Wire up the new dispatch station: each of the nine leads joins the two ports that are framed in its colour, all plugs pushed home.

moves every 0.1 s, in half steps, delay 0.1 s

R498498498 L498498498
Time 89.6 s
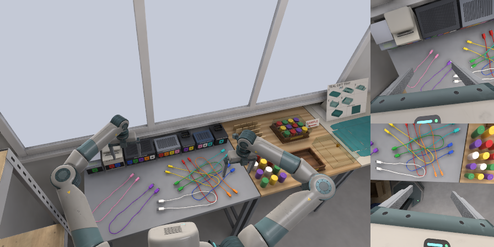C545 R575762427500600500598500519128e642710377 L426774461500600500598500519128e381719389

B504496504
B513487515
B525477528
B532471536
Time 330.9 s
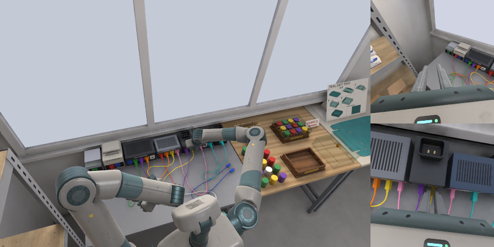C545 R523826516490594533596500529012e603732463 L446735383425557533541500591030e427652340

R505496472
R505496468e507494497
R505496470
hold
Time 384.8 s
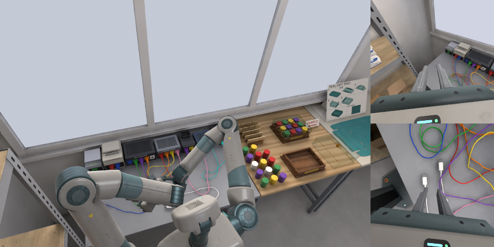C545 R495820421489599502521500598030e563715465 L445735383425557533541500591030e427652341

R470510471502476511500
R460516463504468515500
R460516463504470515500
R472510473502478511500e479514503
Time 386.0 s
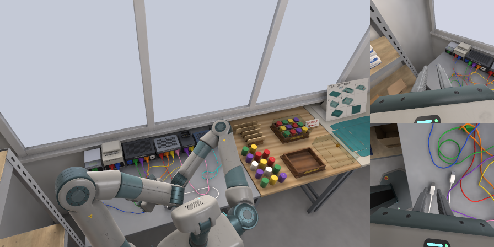C545 R487828414479598500500500600030e557723466 L445735383425558533541500591030e427652340

R500528498
R500518498
R500510498
hold
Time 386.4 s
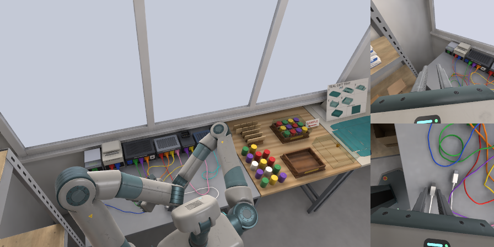C545 R487833414479598500500501600030e556728467 L445735383425558533541500591030e427652340

hold
hold
R500500498500500500470
hold
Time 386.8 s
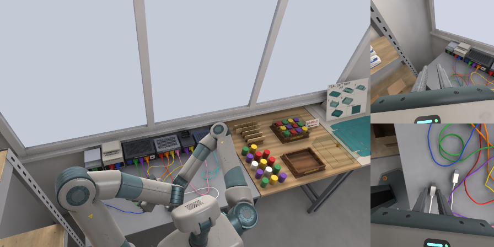C545 R487833414479598500500501600016e556729467 L445735383425557533541500591030e427652340

hold
hold
R500496500
R500484498
R500464500500502500500e505464493
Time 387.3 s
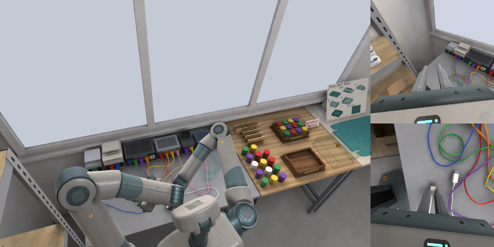C545 R487833414479598499500501600015e556729467 L445735383425558533541500591030e427652340

R504430503500512500500e518436489
R510402512500522500500e534418481
R529398535500530500500
R546414562500534500500
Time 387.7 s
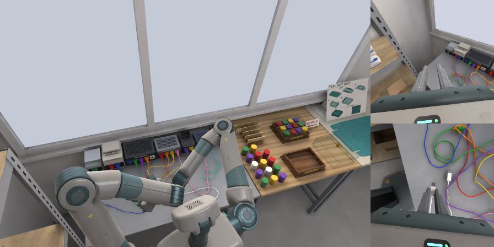C545 R488820416479598501509501600015e559719465 L445735383425558533540500591030e427652340

R564446588500538500500
R572474601500538500500e630494487
R577494608502538498500e628508487
R577500608502538498500e619514481
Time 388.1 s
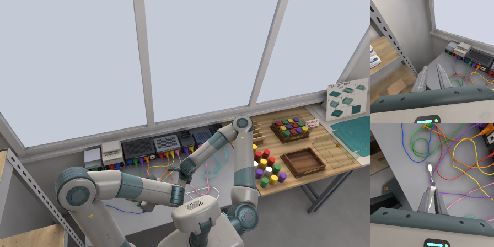C545 R500811432479598506532501595015e581712463 L446735383425557533541500591030e427652340

R577502608502538498500e611520478
R577500608502538500500e602524474
R577500608502538500500e594522473
R577500608502538498500e581528475
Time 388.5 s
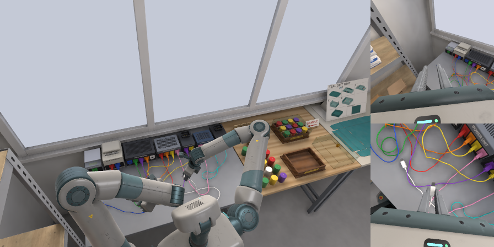C545 R513811453481598511554501584015e602716459 L445735383425557533541500591030e427652340

R577500608502538498500e577544476
R577500608502538498500e571546477
R577500608502538498500e556536479
R577500608502538498500e544522481
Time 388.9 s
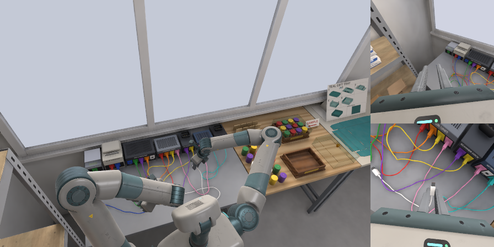C545 R528812473485598515572501569015e618723455 L446735383425557533541500591030e427652340

R575500608502538500500e533516483
R575502608502538500500
R573504608502538498500
R569510609502538498500
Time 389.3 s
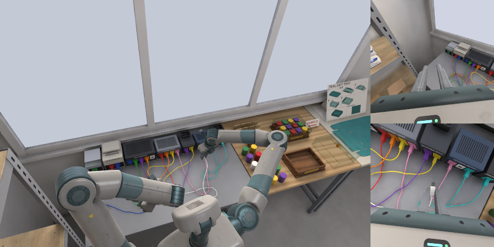C545 R541813494488598518587501550015e626726451 L446735383425557533541500591030e427652340

R553530606502536498500
R537550597502530498500
R514558573504518499500e461520528
R500554549e464516524
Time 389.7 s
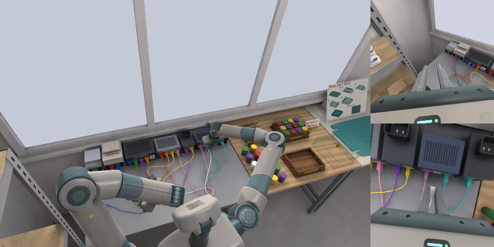C545 R551819513494598520595500531015e624730453 L446735383425557533541500591030e426652340

R492536525
R492520511502500500500
R495508503
hold
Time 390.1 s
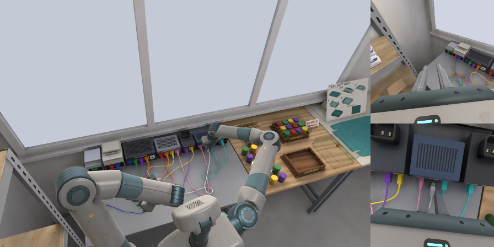C545 R550826518494597522596500529015e619732456 L446735383425557533541500591030e427652340

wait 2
R498496498
hold
R498494498
R498494498
hold
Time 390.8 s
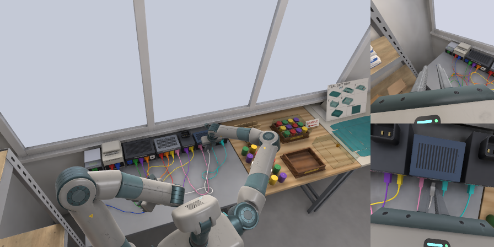C545 R550826518494597522596500529015e619732456 L446735383425557533541500591030e427652340

hold
hold
R498498502500500502500
R495496505
R494496511
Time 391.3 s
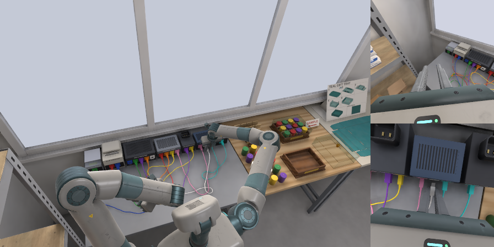C545 R550826519493597521596500529015e619732456 L446735383425557533541500591030e426652340

R493496515
R492498521
R491498527
R490496525
